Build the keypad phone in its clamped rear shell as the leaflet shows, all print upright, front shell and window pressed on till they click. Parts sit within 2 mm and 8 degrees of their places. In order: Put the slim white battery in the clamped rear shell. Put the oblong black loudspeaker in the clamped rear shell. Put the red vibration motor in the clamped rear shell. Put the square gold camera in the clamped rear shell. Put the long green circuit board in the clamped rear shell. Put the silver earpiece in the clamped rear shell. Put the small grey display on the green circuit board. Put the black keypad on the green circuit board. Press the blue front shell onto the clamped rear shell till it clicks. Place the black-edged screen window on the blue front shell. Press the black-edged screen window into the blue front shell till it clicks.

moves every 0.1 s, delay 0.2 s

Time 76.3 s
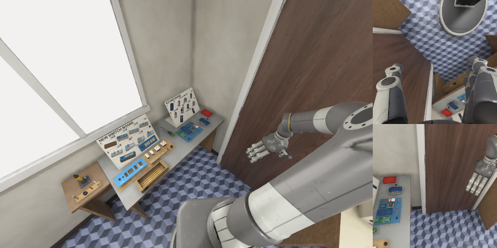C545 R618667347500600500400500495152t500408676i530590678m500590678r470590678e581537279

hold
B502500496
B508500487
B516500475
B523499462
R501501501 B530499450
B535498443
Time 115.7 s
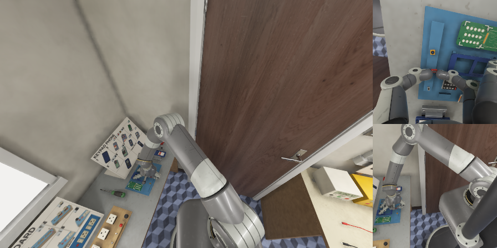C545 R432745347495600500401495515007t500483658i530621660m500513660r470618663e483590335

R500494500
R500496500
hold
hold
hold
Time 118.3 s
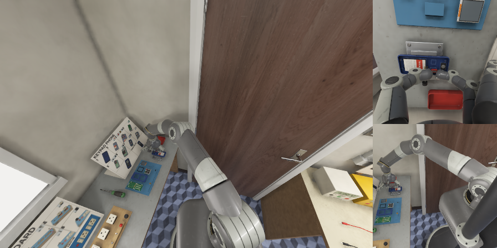C545 R433741402498600500403498526007t500483658i530621660m500513660r470618663e494615348

R501503501
R501502501
R501502500
R501502500
hold
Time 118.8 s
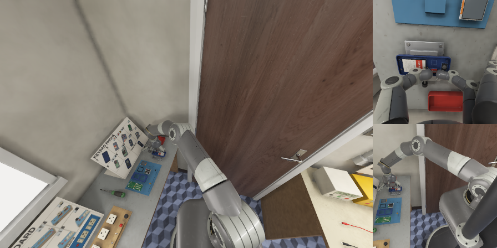C545 R434743403498600500403498526007t500483658i530621660m500513660r470618663e494617348

hold
Rt500501500r500502498
Rm500499500r500501499
Rt500499500m500501500r500501500
Rt500498500m500503500
Rt500497500
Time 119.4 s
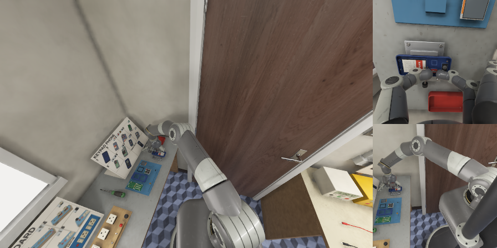C545 R434743403498600500403498526007t500483658i530621660m500513660r470616664e494617348

Rr500501500
Rr500501500
hold
hold
R500493500t500499500
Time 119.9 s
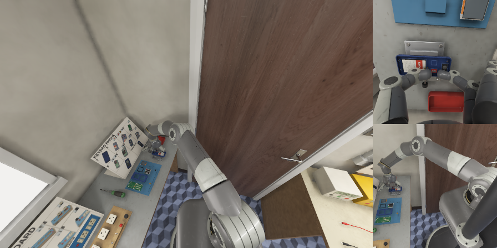C545 R434743403498600500403498526012t500481658i530621660m500516660r470617663e494617348

R500487500
R500489500t500501500i500501499m500501500r500503498
Ri500502498r500505496
Ri500503497r500505495
Rr500504496
Ri500505496
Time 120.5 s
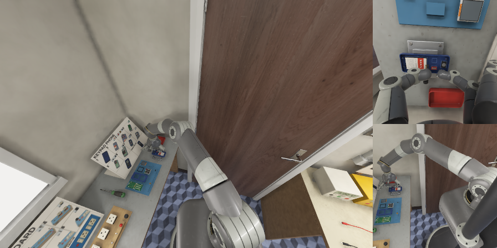C545 R434740403498600500403498526012t500481658i530621661m500516660r470621661e495614348

Rr500505496
hold
Ri500501499
Rt500498500m500502499
R501498496500497500500
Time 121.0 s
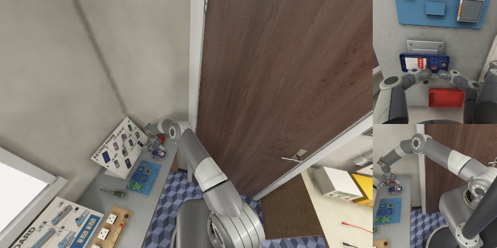C545 R434740403498600500403498526012t500481658i530625657m500516660r470624658e495614348

R500497490500493500500m500502500
R499495484500488500500
R499495480500484500500e507486501
R500496478500483500500
R500497478500482500500
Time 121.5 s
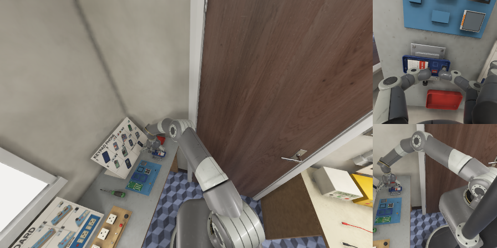C545 R433738397498600500401498511016t500479658i530625657m500518660r470625657e496608348

R499498476499482501500
R499499476499483500500
R500500477500483500500
R499500477499483500500
R500500477499482500500
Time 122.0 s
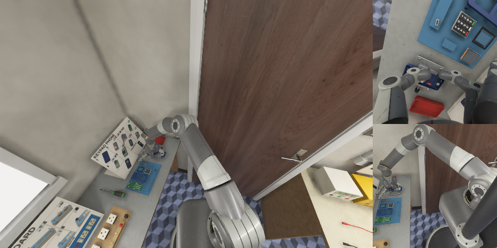C545 R433737385498600500403498477016t500479658i530625657m500518660r470625657e498601347

R500499478500482500500
R500500477500483500500
R499500476499483500500
R499500477499483500500
R500500477499483501500
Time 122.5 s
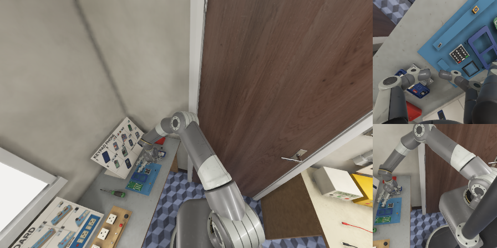C545 R433737371498600498416497445016t500479658i530625657m500518660r470625657e498597346

R500500476499482501500
R500500477500482500500
R499500477500483500500
R499499476500483500500
R500499477499483500500
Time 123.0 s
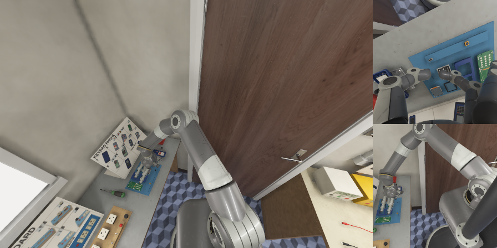C545 R432737358498600497440496420016t500479658i530625657m500518660r470625657e497594345

R499501477499483500500
R499503477500482500500
R499503477500482500500
R500505478499483500500
R500508479499485500500e496506500
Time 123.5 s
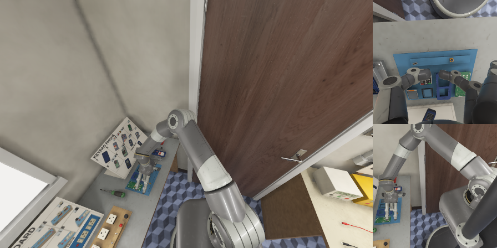C545 R432738345499600496472496404016t500479658i530625657m500518660r470625657e495592343

R500512481500490500500
R500513484
R500508490
hold
hold
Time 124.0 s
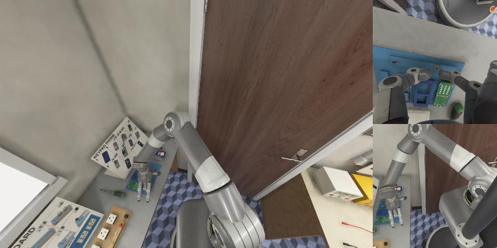C545 R432743335500600496490496401016t500479658i530625657m500518660r470625657e491595342

hold
hold
R500503500
R500506500
R500507500
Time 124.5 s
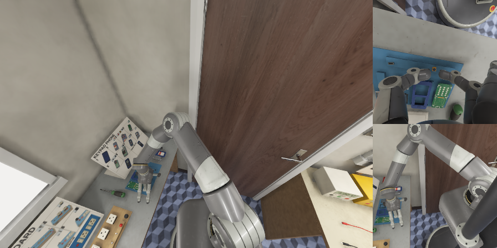C545 R432744335500600495490495401016t500479658i530625657m500518660r470625657e491595342

R500505499
hold
R500500500
hold
hold
Rt500505500m500496500
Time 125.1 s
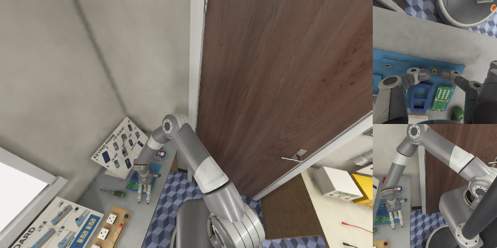C545 R432746335500600495490495401016t500479658i530625657m500518660r470625657e490597342

Rt500506500m500495500
Rm500495500
Rt500504500m500495500
Rt500503500m500495500
Rt500503500m500495500
Rt500504500m500495500
Rt500500499i500498502m500498498r500498501
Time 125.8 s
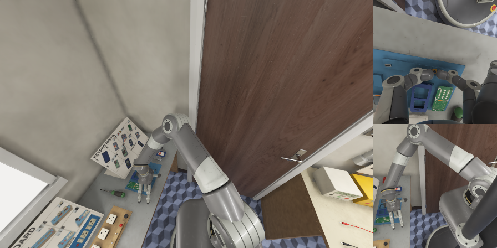C545 R432746335500600495490495401002t500486658i530625657m500511661r470625657e490597342

Ri500497503r500497502
Rr500496504
Rr500496503
hold
hold
R500499500i500499501m500499500r500499501
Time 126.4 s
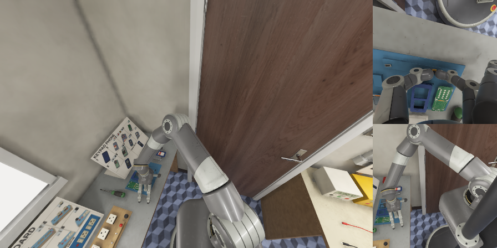C545 R432746335500600495490495401003t500485658i530622660m500511660r470619661e490597342

R500498500
R500495500
R501493500
R501493500
R500494500
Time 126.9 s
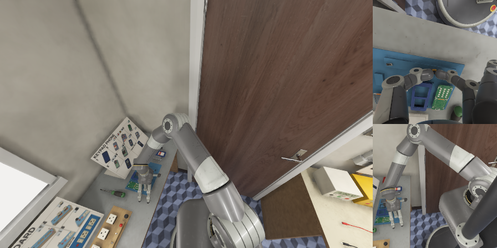C545 R432744335500600496490496401003t500485658i530621660m500511660r470618662e490595342

R499496500
hold
hold
R501496509
R501492519500501500500
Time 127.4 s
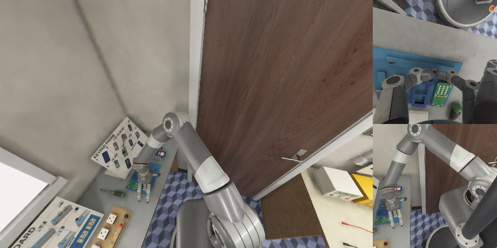C545 R432742335500600495490495401003t500485658i530621660m500511660r470618662e491594342

R500491531500503500500
R500493540500504500500
R500496546500504500500
R500498548500503501500
R501500549500503501500
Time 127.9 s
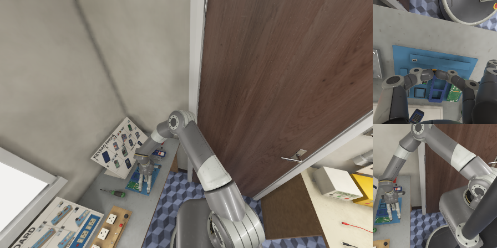C545 R432739353500600496485496401003t500485658i530621660m500511660r470618662e498596346

R501500549500504500500
R500500548501504500500
R500500548501504500500
R500502547501504500500e502525505
R500504544501503500500
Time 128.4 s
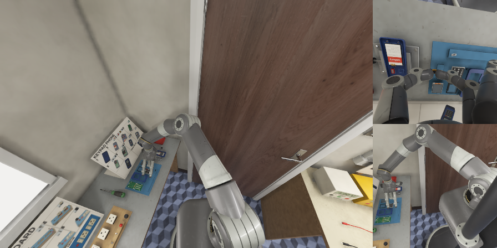C545 R432738380499600495478495403003t500485658i530621660m500511660r470618662e501607350

R500505534501502500500
R500505523
R500503511
hold
R500500501
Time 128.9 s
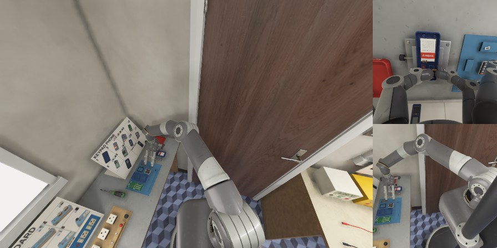C545 R432741397499600496475495403003t500485658i530621660m500511660r470618662e500618351

hold
hold
hold
R501501500
R501503501
R501504501
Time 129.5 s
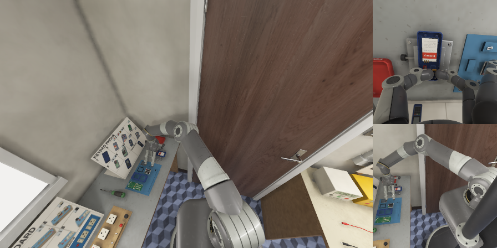C545 R432741397499600496475496403003t500485658i530621660m500511660r470618662e500618351

R501504500
R502503500
R502502501
hold
hold
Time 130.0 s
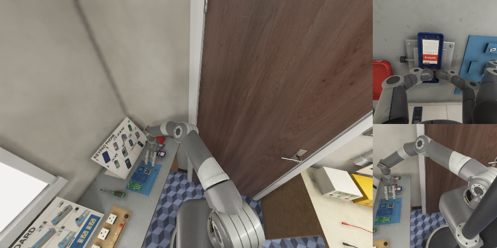C545 R433743397499600496475496403003t500485658i530621660m500511660r470618662e500620351

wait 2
Rm500499500
Rt500498500m500502500
Rt500497500m500503500
hold
Rt500499500i500502498m500503500r500503497
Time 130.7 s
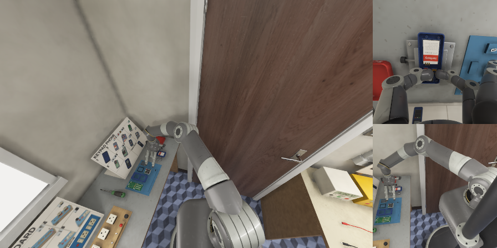C545 R433743397499600496475496403005t500484658i530621660m500512660r470618662e500620351

Ri500503497r500505496
Rm500501500r500505496
Ri500504496r500504497
hold
Rr500501499
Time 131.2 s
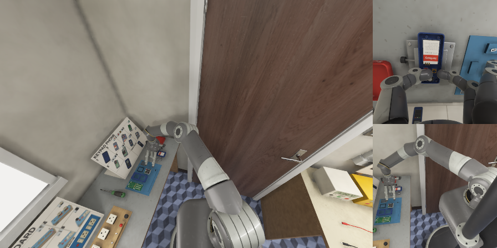C545 R433743397499600496475496403009t500483658i530620661m500515660r470624657e500620351

R500497500i500505496
R500492500
R500486500
R500480500
R500479500
R500483500
R500490499
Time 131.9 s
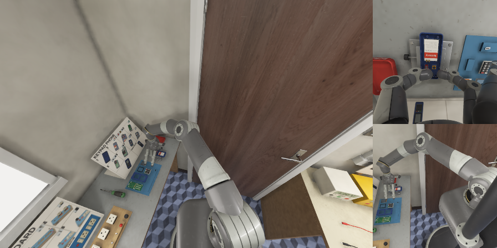C545 R433736397499600496475496403009t500483658i530625657m500515660r470624657e501613351

R500496500
hold
hold
hold
Rt500498503m500503502
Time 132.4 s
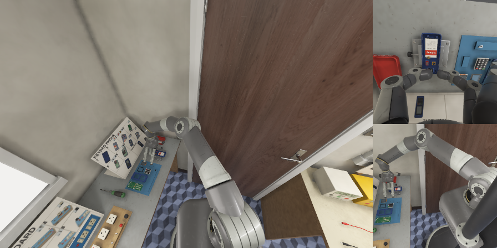C545 R433733397499600496475496403009t500483658i530625657m500515660r470624657e502611351

Rt500482515m500519514
Rt500457522m500546521
Rt500437517m500563516
Rt500442507m500557505
Rt500459497
Rt500478495m500516497
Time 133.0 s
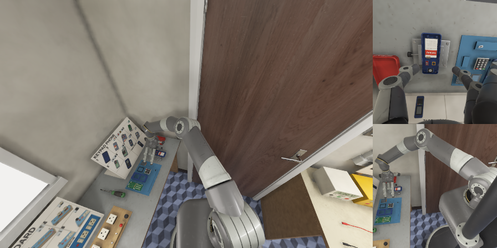C545 R433733397499600496475496403122t500429681i530625657m500574682r470624657e502611351

hold
hold
R497500491t500507499m500492499
R493500481t500512500m500488500
R490501474
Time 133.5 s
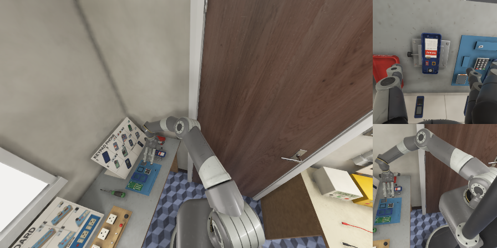C545 R432733396499600496475496403152t500409676i530625657m500589679r470624657e501611350

R489501472t500510499m500490499
R489501471501500500500t500508499m500490499
R489501471t500507499m500489499
R488501470t500506500m500488500e493493495
R488501471t500506500m500487500e494494495
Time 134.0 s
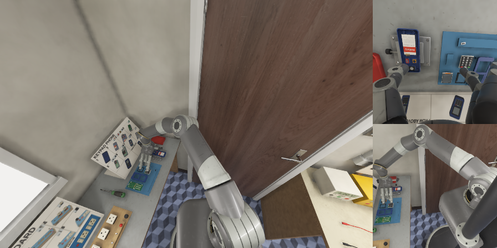C545 R426733381499600498475497403122t500425676i530625657m500570678r470624657e498604348

R489501471500500500500t500507500m500487500e491495495
R489501471t500508500m500488500
R489501470t500509500m500488500
R489501471500500499500t500509500m500488500
R489501471t500509500m500488500
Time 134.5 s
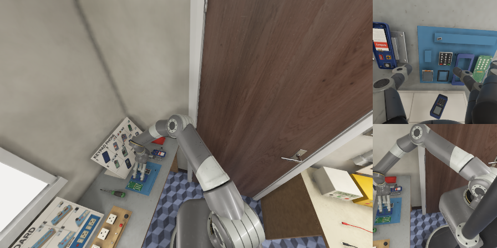C545 R420734364499600498475498403095t500434676i530625657m500552678r470624657e493601345

R488501471501500500500t500510500m500488500
R489501471t500510500m500488500
R489502471t500510500m500488500
R489503471500500500500t500510500m500488500
R489504471t500512500m500490500
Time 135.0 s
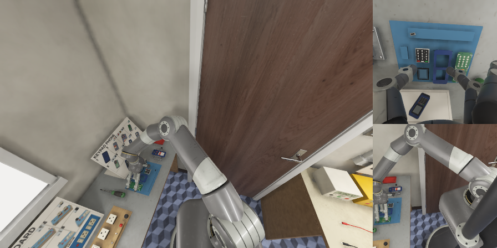C545 R413735348500600499475499403065t500447676i530625657m500535678r470624657e485598339

R489506471t500512500m500495500
R489508472501500500500t500512500m500497500
R491508476t500512500
R493507480t500513500
R496504489t500503499i500499501m500496499
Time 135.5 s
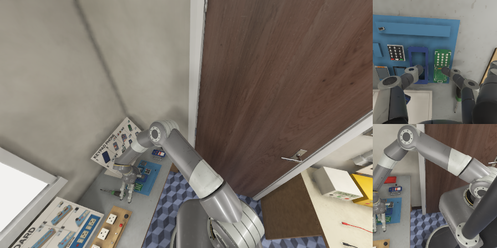C545 R407738332500600500474500403040t500462676i530625657m500526678r470624657e476598333

Rt500510497i500496503m500483495r500496504
Rt500502500i500499500m500499500r500501500
Rt500511497i500498502m500489496r500497503
Rt500502501i500503498m500509503r500502498
hold
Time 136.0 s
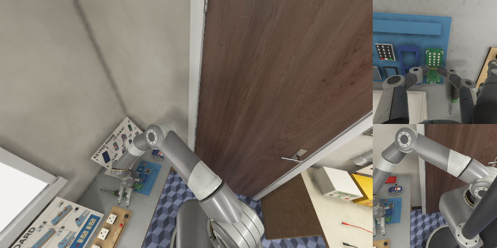C545 R406739330500600500474500403023t500472675i530623658m500518676r470623658e475599331

Rr500502498
Rr500503497
hold
R500503500
R500506500
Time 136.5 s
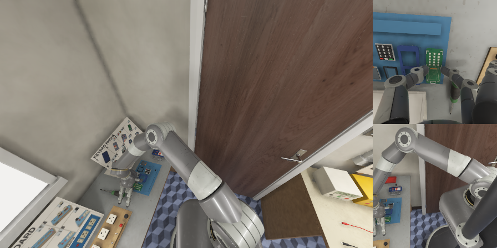C545 R406740330500600500474500403028t500473676i530624658m500524678r470622659e475599331

R500507500
R500505501
hold
hold
hold
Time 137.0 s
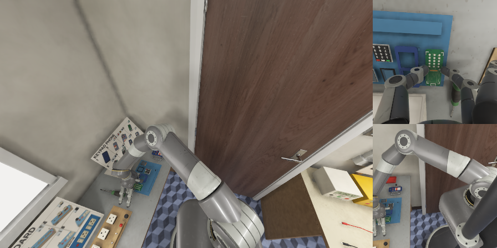C545 R406742330500600500474500403028t500473676i530624658m500524678r470622659e474601331

Rt500504500m500495500r500502498
hold
Rt500504500m500494500
Rt500504500m500494499
Rt500504500m500494499
Rt500502499m500495498
Rt500504498i500496503m500491497r500499501
Ri500493506r500495504
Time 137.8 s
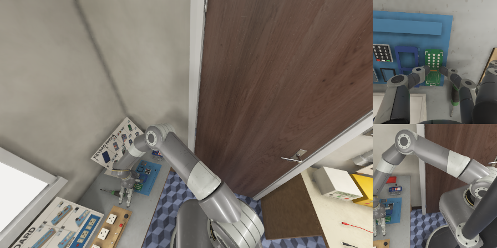C545 R406742330500600500474500403021t500476676i530624658m500520679r470621660e474601331

Ri500491507r500493505
Ri500494504r500493505e503502503
R501499500i500496503r500493505
R501496500r500492505
R499493499r500492505
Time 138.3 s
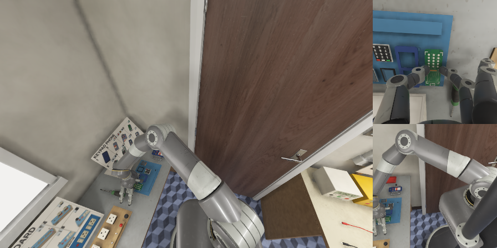C545 R406742330500600500474500403021t500476676i530609670m500520679r470612667e475601332

R499493499
R500493500i500501499r500494503
R500494500
Rr500495503
hold
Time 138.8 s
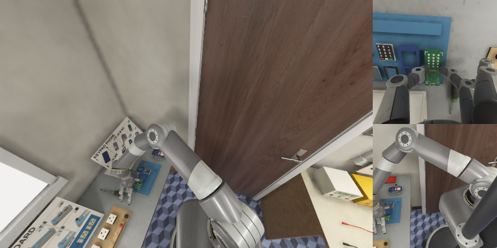C545 R406739330500600500474500403021t500476676i530608670m500520679r470603672e475599332

hold
R504495508
R509490517
R515489528499500500500
R519491537
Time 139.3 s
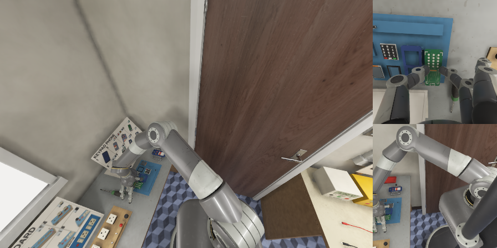C545 R408736333500600500474500403021t500476676i530606671m500520679r470600674e478597334

R521494543
R523498544
R523500544
R522500545
R522500545
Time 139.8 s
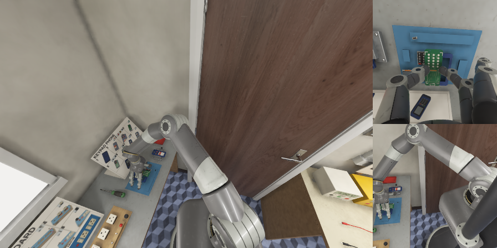C545 R419734356500600499474499403021t500476676i530606671m500520679r470600674e490597342

R523500544
R523500544
R522500545
R521502544e517514510
R521504540e516517510
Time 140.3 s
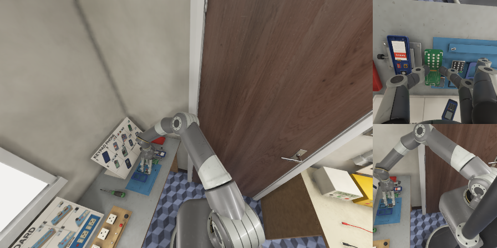C545 R432734381500600499474499403021t500476676i530606671m500520679r470600674e501602349

R517505532
R511505521
R504503510
R501501503
hold
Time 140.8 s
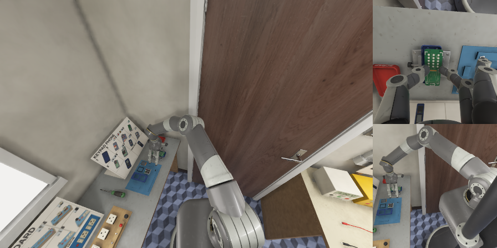C545 R440736396500600499474499403021t500476676i530606671m500520679r470600674e506609352

R500499500501500500500
hold
hold
hold
R501501500
R502502501
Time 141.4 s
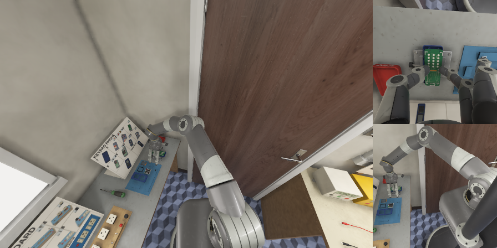C545 R440736396500600500474500403021t500476676i530606671m500520679r470600674e506608352

R502503501499500501500
R501502501
R501501500
R501501500
hold
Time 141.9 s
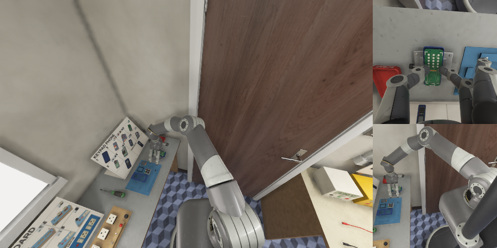C545 R440737397499600499474499403021t500476676i530606671m500520679r470600674e507609352

hold
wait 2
R499499499
R499497499
R498497499
R498498499
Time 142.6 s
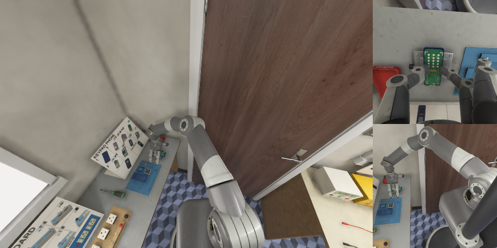C545 R440737397499600499474499403021t500476676i530606671m500520678r470600674e507609352

hold
R501500500
R502501500
R502502501
R501502501
